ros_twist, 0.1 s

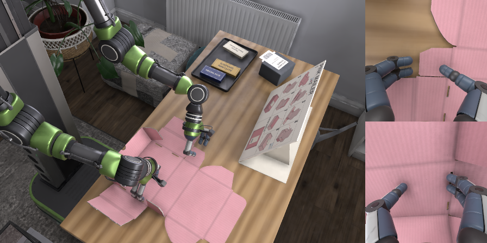R 510 -56 818, 0 0 -100, -4 -100 0, 79, tips 0 -48 144, 12 48 146, -12 49 145. L 595 173 820, 31 -7 -95, -6 -100 5, 48, tips 0 33 129, 12 -32 131, -12 -32 130. Base. Camera 850 -451 1900, -28 53 -80, 86 51 3

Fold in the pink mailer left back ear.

right_twist: {linear: {x: 0.000, y: 0.000, z: 0.000}, angular: {x: 0.00, y: 0.00, z: 0.00}}
right_gripper: {position: 0.076}
right_thumb: {thumb_x: 0.000, thumb_y: 0.000, thumb_z: 0.000}
right_index: {index_x: 0.000, index_y: 0.000, index_z: 0.000}
right_middle: {middle_x: 0.000, middle_y: 0.000, middle_z: 0.000}
left_twist: {linear: {x: 0.003, y: -0.010, z: -0.059}, angular: {x: 0.00, y: 0.00, z: 0.00}}
left_gripper: {position: 0.047}
left_thumb: {thumb_x: 0.000, thumb_y: 0.000, thumb_z: 0.000}
left_index: {index_x: 0.000, index_y: 0.000, index_z: 0.000}
left_middle: {middle_x: 0.000, middle_y: 0.000, middle_z: 0.000}
cmd_vel: {linear: {x: 0.000, y: 0.000}, angular: {z: 0.00}}
